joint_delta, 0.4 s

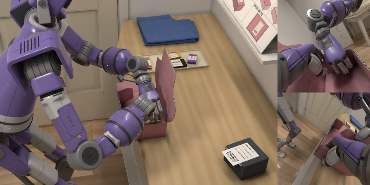R joints 44 36 -35 110 62 -82 -50, 380 -114 770, 0 -14 -99, -2 99 -14, 4, tips 15 37 123, 21 56 125, 5 56 124, -14 56 122. L joints 53 19 -45 100 65 -54 -39, 445 -91 833, 10 -35 -93, -17 92 -36, 27, tips 15 -26 124, 21 -71 125, 4 -67 125, -13 -68 121. Torso joints 425. Base. Camera 143 -1427 2023, 15 78 -61, 98 -18 0

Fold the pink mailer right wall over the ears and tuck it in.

R501499499497499501498496t501520492i499492497m500494497r501499500 L497500494482496502489486t500500500i499511498m499499501r500500500 B500500500
